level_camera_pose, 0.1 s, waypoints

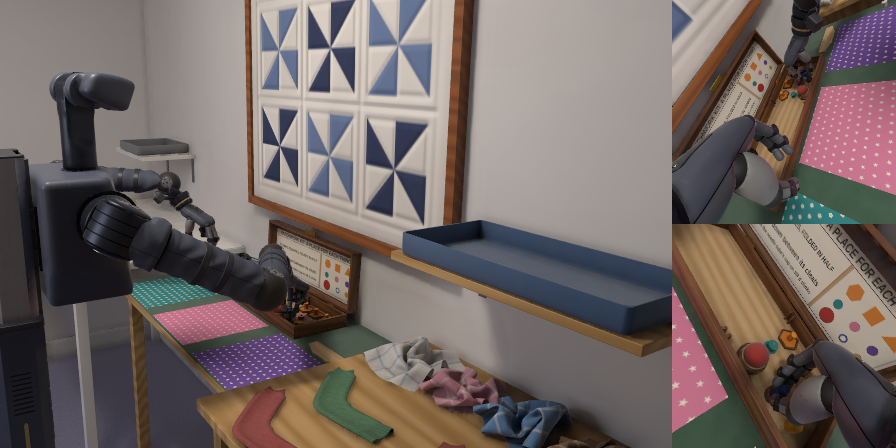R -125 667 1722, 0 100 0, 46 0 89, 8, tips 16 34 124, 23 56 125, 6 58 126, -10 43 56, -22 41 51. L -408 527 1900, 0 100 0, -98 0 21, 29, tips 14 -25 125, 24 -69 125, 7 -69 125, -10 -40 66, -21 -39 60. Base. Camera 705, 0 23 97, 100 -1 0
R469667680500600500546500589008t500500500i500500500m500500500r500500500l500500500 L398632725500600500402500521029t500500500i500500500m500500500r500500500l500500500 B500500500

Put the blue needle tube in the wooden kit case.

R469667680501600500546500589000t500503499i500499500m500498500 Lr500500499
